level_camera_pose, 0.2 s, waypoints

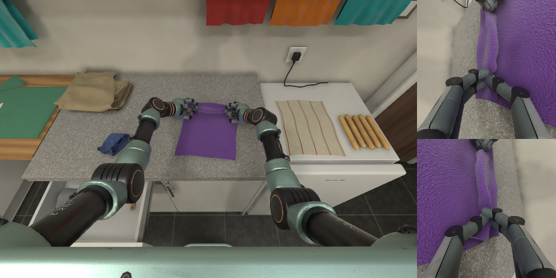R 93 650 588, -44 58 68, 7 -74 67, 0, tips 0 -4 145, 12 -1 145, -12 11 148. L -66 649 606, 58 58 58, -7 74 -67, 0, tips 0 7 145, 12 -3 146, -12 -6 147. Base. Head 0 56. Camera 829, 0 83 55, 100 0 0
R523663397456558568507426567000t500500500i500500500m500500500 L484662402558558558493574433000t500500500i500500500m500500500 B500500500 E500500

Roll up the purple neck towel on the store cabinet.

R524663398456558569507426567000t500513493i500493496m500486494 L484662403558557558493574434000t500485492i500509495m500513494
